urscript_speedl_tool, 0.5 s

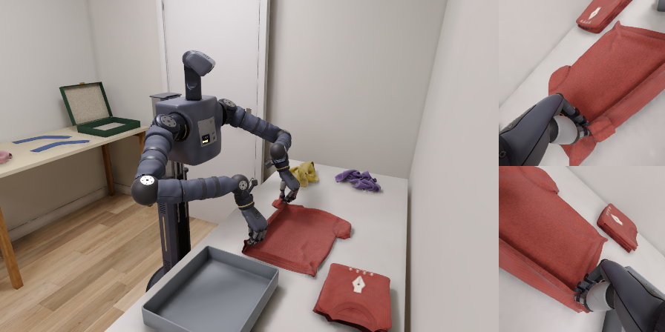R 28 686 1020, -21 97 12, 86 24 -45, 0, tips 15 40 125, 21 51 126, 4 50 125, -13 47 122, -28 49 109. L 169 658 1279, -20 97 13, -79 -24 56, 0, tips 14 -39 126, 21 -51 126, 5 -51 125, -12 -47 122, -27 -48 109. Base. Camera 742, 1 36 93, 100 -2 0

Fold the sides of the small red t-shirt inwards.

speedl(in_tool([0.000, 0.055, 0.000, 0.18, -0.02, 0.00]), a=5) # right
rq_move(255) # right
set_thumb([0.000, 0.000, 0.000]) # right
set_index([0.000, 0.000, 0.000]) # right
set_middle([0.000, 0.000, 0.000]) # right
set_ring([0.000, 0.000, 0.000]) # right
set_little([0.000, 0.000, 0.000]) # right
speedl(in_tool([-0.011, -0.097, 0.009, -0.20, 0.04, -0.13]), a=5) # left
rq_move(255) # left
set_thumb([0.000, 0.000, 0.000]) # left
set_index([0.000, 0.000, 0.000]) # left
set_middle([0.000, 0.000, 0.000]) # left
set_ring([0.000, 0.000, 0.000]) # left
set_little([0.000, 0.000, 0.000]) # left
set_base([0.000, 0.000, 0.000])
